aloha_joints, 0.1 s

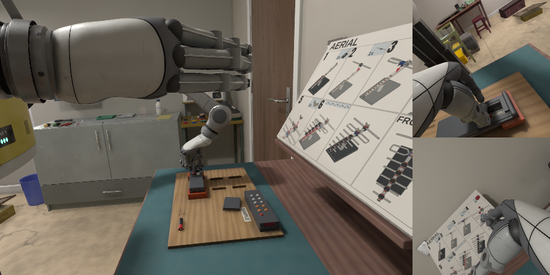R joints 6 46 38 138 -121 68 -84, 505 -326 425, 67 73 -14, 74 -68 1, 104, tips 9 -10 133, 25 112 135, 7 113 135, -11 113 131. L joints 90 39 -122 65 -47 87 24, 576 222 64, 1 10 -99, 100 -7 0, 0, tips 18 -42 122, 19 -61 124, 7 -46 80, -11 -43 71. Torso joints 846. Base. Camera 448 -627 410, 21 95 -25, 97 -23 -6
[1.571, 0.677, -2.133, 1.140, -0.825, 1.516, 0.419, 0.00, 0.018, -0.042, 0.122, 0.019, -0.061, 0.124, 0.007, -0.046, 0.080, -0.011, -0.043, 0.071, 0.109, 0.803, 0.669, 2.408, -2.113, 1.179, -1.468, 1.00, 0.009, -0.010, 0.133, 0.025, 0.112, 0.135, 0.007, 0.113, 0.135, -0.011, 0.113, 0.131, 0.846, 0.000, 0.000, 0.000]

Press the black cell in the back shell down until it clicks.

[1.571, 0.677, -2.133, 1.139, -0.826, 1.517, 0.419, 0.00, 0.019, -0.046, 0.122, 0.020, -0.057, 0.124, 0.007, -0.047, 0.080, -0.011, -0.043, 0.072, 0.109, 0.803, 0.669, 2.409, -2.113, 1.179, -1.468, 1.00, 0.009, -0.010, 0.133, 0.025, 0.112, 0.135, 0.007, 0.113, 0.135, -0.011, 0.113, 0.131, 0.846, 0.000, 0.000, 0.000]
